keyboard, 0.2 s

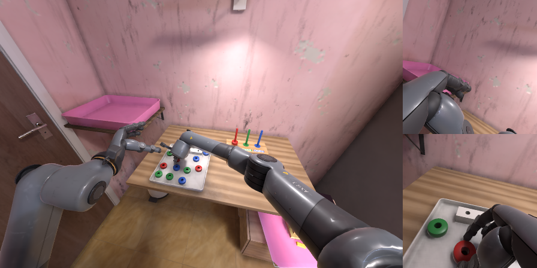R -140 578 572, -38 92 13, 40 4 92, 20, tips 16 20 123, 26 69 125, 6 43 73, -13 40 65. L -178 271 362, 59 42 69, 63 30 -72, 96, tips 17 13 122, 29 -106 124, 6 -107 125, -18 -107 121. Camera 603, 0 58 82, 100 0 0

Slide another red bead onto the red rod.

R> r5 x16 thumb 0 5 -1 index 0 -2 -1 middle 0 0 -2 ring 0 0 -2
